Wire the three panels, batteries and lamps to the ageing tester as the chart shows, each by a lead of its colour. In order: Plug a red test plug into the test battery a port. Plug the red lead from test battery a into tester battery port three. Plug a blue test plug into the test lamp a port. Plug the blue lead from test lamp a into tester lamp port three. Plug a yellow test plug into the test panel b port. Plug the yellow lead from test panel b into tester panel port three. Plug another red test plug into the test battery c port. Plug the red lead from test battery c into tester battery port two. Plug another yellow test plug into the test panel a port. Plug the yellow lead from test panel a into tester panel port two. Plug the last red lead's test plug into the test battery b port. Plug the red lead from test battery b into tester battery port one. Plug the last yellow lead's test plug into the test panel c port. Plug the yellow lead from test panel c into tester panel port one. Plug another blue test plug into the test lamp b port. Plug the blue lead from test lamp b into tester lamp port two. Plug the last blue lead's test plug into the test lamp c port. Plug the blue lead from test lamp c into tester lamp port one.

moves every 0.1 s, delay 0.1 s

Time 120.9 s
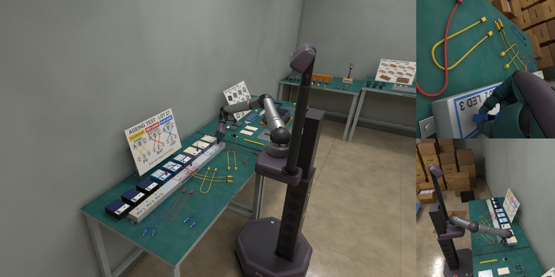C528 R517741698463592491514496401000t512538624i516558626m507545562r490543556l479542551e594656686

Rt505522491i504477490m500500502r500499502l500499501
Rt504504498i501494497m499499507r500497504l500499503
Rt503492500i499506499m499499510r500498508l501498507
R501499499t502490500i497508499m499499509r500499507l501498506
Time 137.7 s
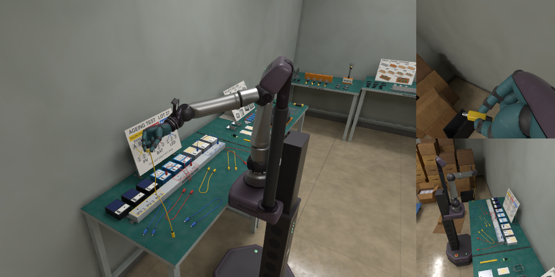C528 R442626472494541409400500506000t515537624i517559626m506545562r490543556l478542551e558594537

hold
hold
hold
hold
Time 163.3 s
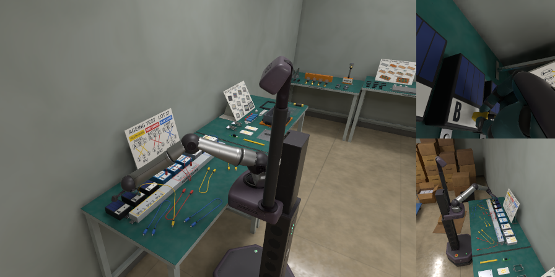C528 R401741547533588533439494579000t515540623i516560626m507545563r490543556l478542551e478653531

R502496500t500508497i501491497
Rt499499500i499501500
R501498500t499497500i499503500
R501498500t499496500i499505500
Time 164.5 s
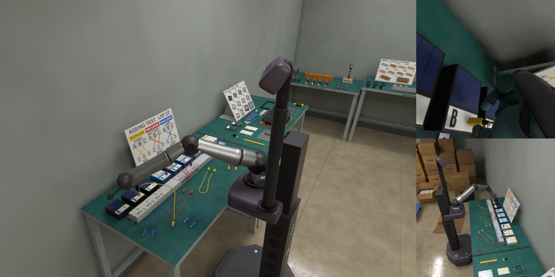C528 R398736544533588533439494579012t514528625i515566625m507543571r490541563l478540557e478654529

R498450493493497503500r500500502l501500502
R511456496484494505500m500501502r500499501e523448529
R527469496471489506500r500499501
R542482492462485505500
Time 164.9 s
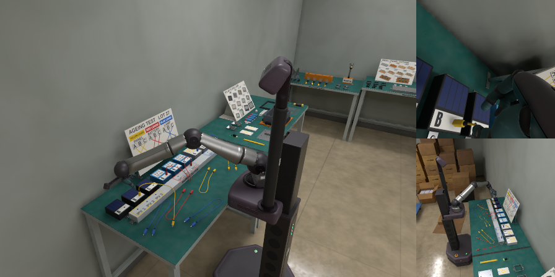C528 R396721541530592525436500576011t514528625i515566625m507543574r490541566l479539559e481646530

R555491485461483501500
R563496479465483497500
R566498473475483496500e548465541
R568499471483482499500e547467527
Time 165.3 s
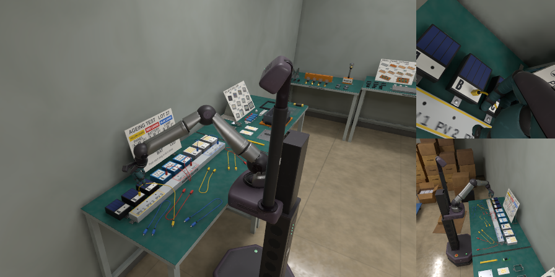C528 R413718536530595491423529557012t514528625i515566625m507543574r490540566l479539560e496625551

R569499469488482508500e555462515
R569501469488482516500e562459508
R565508472485484523500e560466508
R559515475480485525500e550474505
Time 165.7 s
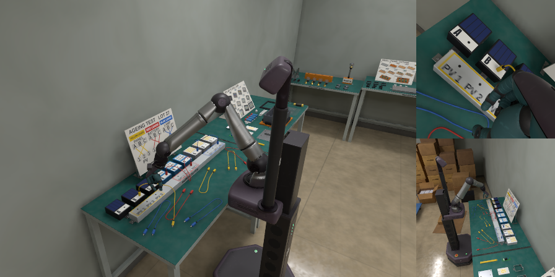C528 R435718527524596483411529535012t514528625i515566625m507543574r490540566l479539560e513613559

R552523478476485525500e531484498
R544532481472485523500e504498502
R536539485469485522500e480520524
R526545491473489517500e463538539
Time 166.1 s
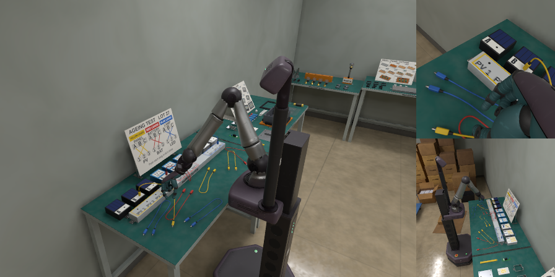C528 R449724520506593463402513516012t514528625i515566625m507543574r490540566l479539560e526606559

R516548496481493512500
R509542498
R505533499496498503500
R503520500
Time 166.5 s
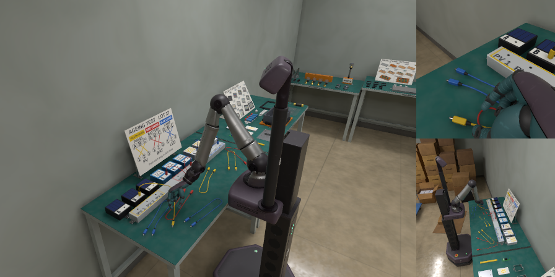C528 R456740517498581441400501504012t514528625i515566625m507543574r490540566l479539560e513618570

hold
hold
hold
hold
R498506492
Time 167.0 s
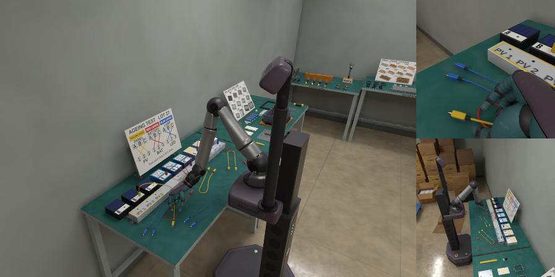C528 R456744517498580440400500503012t514528625i515566625m507543574r490540566l479539560e508622571

R495512484499500500500
R492518477
R492519476
R494518479500499500500
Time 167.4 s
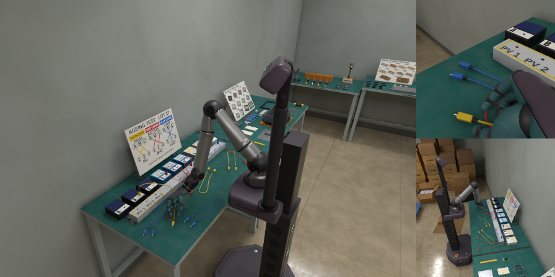C528 R454748512498580440400500503012t514528625i515566625m507543574r490540566l479539560e504625569

R497516484
R499513491
R501510495t500506500i500495500
R501506498
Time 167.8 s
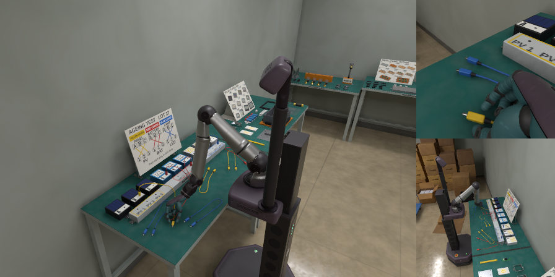C528 R453753507499580440400500502011t515528625i515566625m507543574r490540566l479539560e497631565

R501505499t500506500i501495500
Rt499506499i501495500
Rt498507499i500495500
R502504499t497507499i500495500
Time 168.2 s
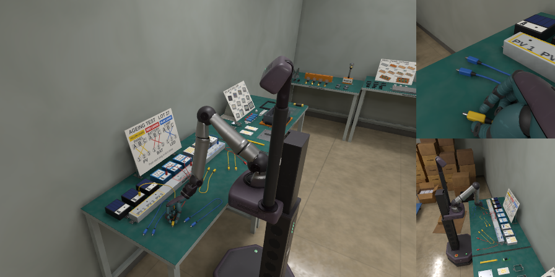C528 R453754507498580439400500502004t518533625i516560626m507543574r490540566l479539560e496632565

Rt498501500i500498500
Rt499506498i501494498m499500499r500500499l500500499
Rt499512495i502488495m500500497r500500497l500500497
R503500499t499517494i502484494
R503495499t499515494m500500497r500500497
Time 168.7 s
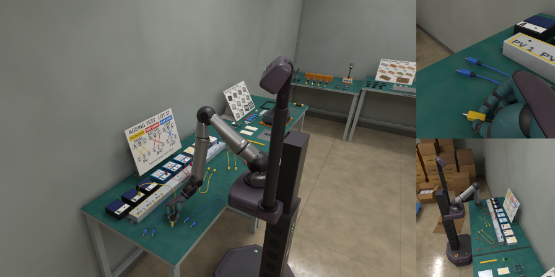C528 R453754507498580439400499503001t518535624i517558626m506544573r490540565l479539558e496632565

R503489499m500500497r500500497l501501498
R502482500t501514495i503484494m500500497l501501498
R502477500t500510497i502489496m500500497r500500497l501501498
R502475501t500506499i501493498m500500497r500500497l500500498
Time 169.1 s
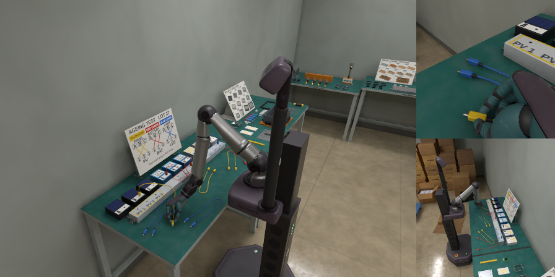C528 R453751507499580440400500502000t516536624i516558625m507544569r490540561l479540555e498629565

R502482500m500500497l500500498
R501489500m500500497r499501498l500500498
Rm500501498
hold
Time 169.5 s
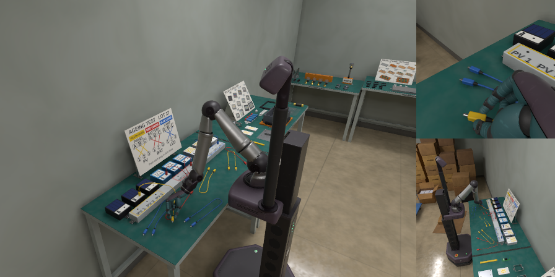C528 R453745507499580440400500502001t516535625i516558626m507544566r490540558l479540553e502624564

hold
R500491501501499500500t501507498r500502499l500501500
R499481502503498499500
R497468505508494498500
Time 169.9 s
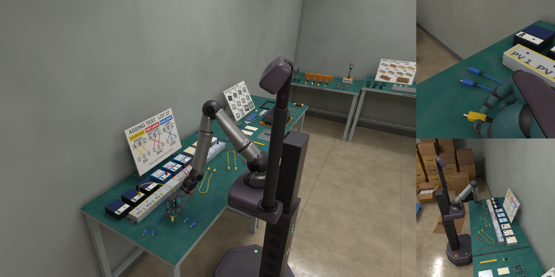C528 R453744507499580440400500502001t516535625i516558626m507545565r490542557l478541552e503624565

R495459507514490496500
R493458510518488495500t501509497i502492497
R490463514519488495500t501510496i502490496m500500499l500500499
R488469517517489497500t501512496i502489496r500501499
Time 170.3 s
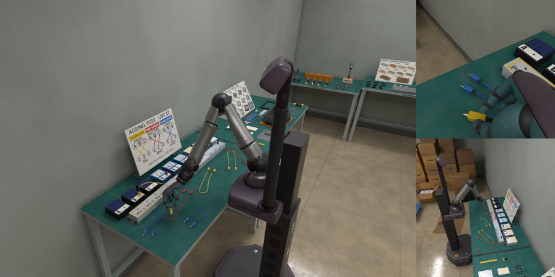C528 R452732509509588453401505491001t517535624i516558625m507545565r490542557l478542552e514615567

R487472519515490498500t501513495i502487495m500500498
R488474517514490498500t501515495i502486495
R487478518516486497500t501513496i502487496
R483484523520481497500t501508498i501492497r500500499
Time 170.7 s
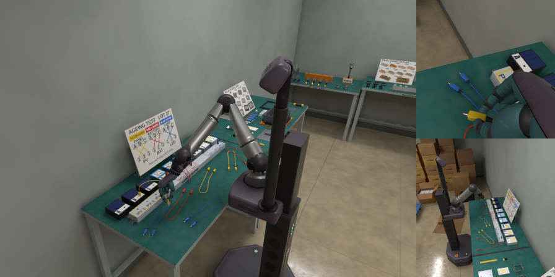C528 R447723515515595471402509481000t517536624i516558625m507545563r490543556l478542551e521623586

R479490530523477497500t500506499i500493498m500500501
R478495534523474499500r500499500
R478497535520473502500
R478498536517473505500r500500501l501500501e492523513
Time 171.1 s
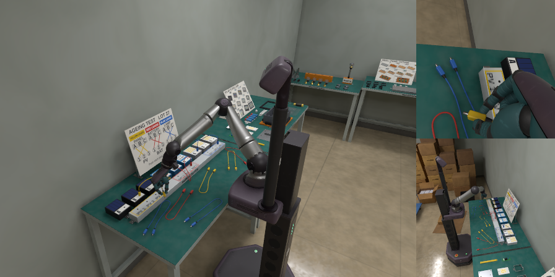C528 R440720525520598500410518460001t517535625i516558626m507545563r490543556l478542551e518630590

R479499538514473509500
R480499539512473514500
R481500539511474518500
R482500538510474523500m500500501
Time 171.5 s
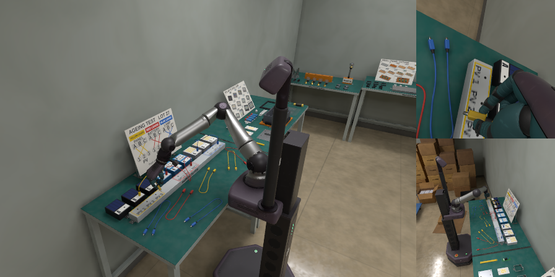C528 R432720536508598517422517440001t517535625i516558626m507545564r490543557l479541552e517637595

R485504534509476525500t501509497i502491497e523527528
R489511529509478527500t500508497i501492497e525530528
R493522520507483522500t501509497i502491497m500500499l500500499e517528522
R497532511505488515500t500507498i501492498e507523514
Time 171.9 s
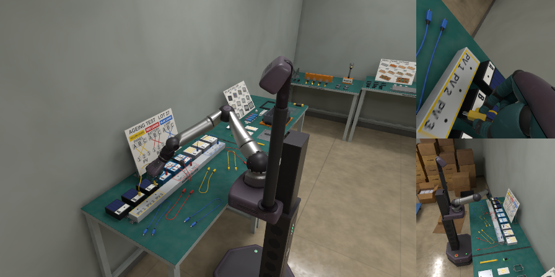C528 R424722548476594525439505421001t517536625i516558626m507545564r490543557l479542552e523645604

R499533504502494508500i501493498e498517507
R501529501m500500501
R501518500l500500501
R502510500
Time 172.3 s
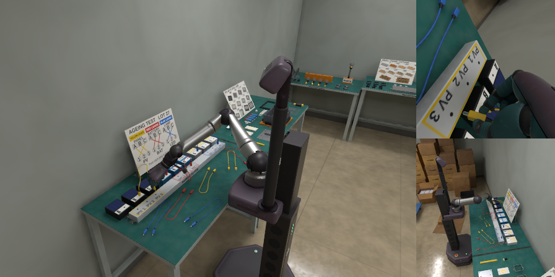C528 R423732551461589524447500415001t517535625i516558626m507545564r490543557l478541551e524651607

R501503500
hold
hold
hold
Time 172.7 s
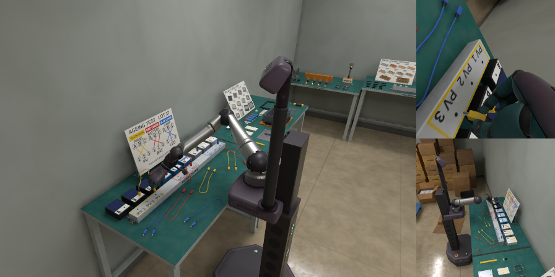C528 R423734551461589524447500415001t517535625i516558626m507545564r490543557l478541552e524652607

hold
hold
hold
hold
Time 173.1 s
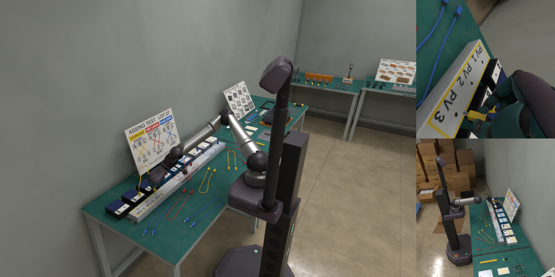C528 R423734551461589524447500415001t517535625i516558626m507545564r490543557l478541552e524652607

hold
hold
hold
hold
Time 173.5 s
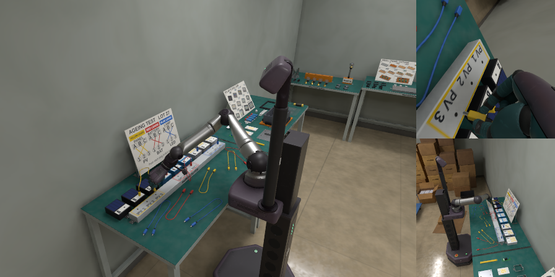C528 R423734551461589524447500415001t517535625i516558626m507545564r490543557l478541552e524652607

R502505501503500504500e499494497
R504510501505500506500e497489494
R503512500504500506500e495491494
R500510499
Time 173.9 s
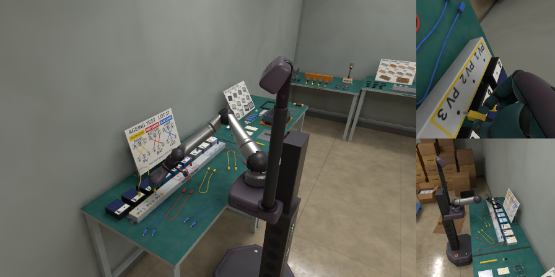C528 R423736552457586527447500416001t517535625i516558626m507545564r490543557l478541552e523650606

R498508499t500506498i501494498r500499501
R497506500500499500500m500500501
R500504499498499498500
R503501499497500496500
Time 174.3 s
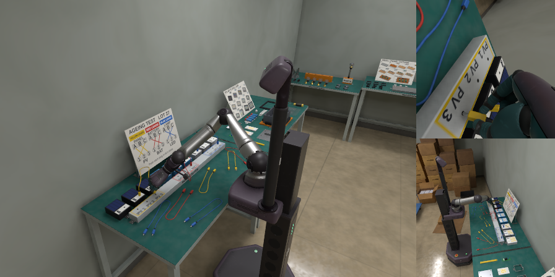C528 R422739551456585527447500415001t517535624i516558625m507545565r490542558l478541552e522650605

R505499498495500494500
R507498498495500493500t501507498i501492497e503504503
R507499497494500493500t502509498i502491497m500500499r500501499
R507499497494500493500t502510497i502490496m500500498l501500499
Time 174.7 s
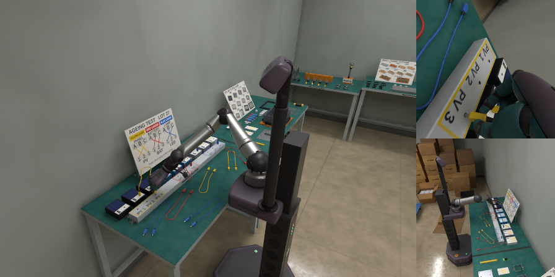C528 R423739551461589524447499415001t516535624i516558625m507545565r490542558l478541552e521650605

R506500498t502509497i501492497r499501498
Rt501506498i500495498r499500499
Rt499506498m500500501r500499500l500500501
Rr500499501
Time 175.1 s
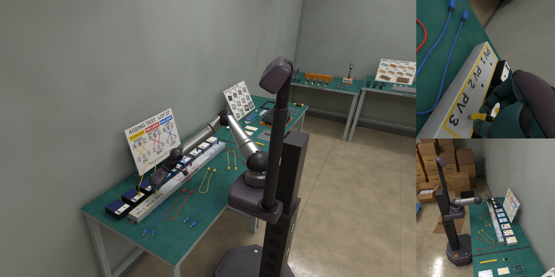C528 R425739550466592520447499415001t517535624i516558625m507545563r490543557l479541551e523653607

R501499499
hold
hold
hold
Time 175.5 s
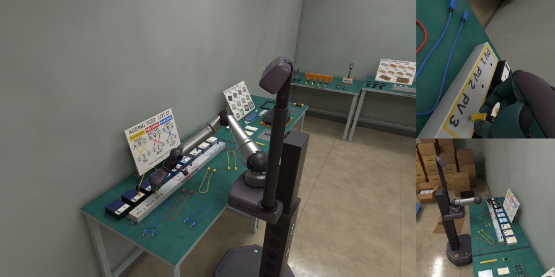C528 R425739550466592519447499415001t515536624i516559625m507545565r490542558l478541552e523653607

hold
hold
hold
hold
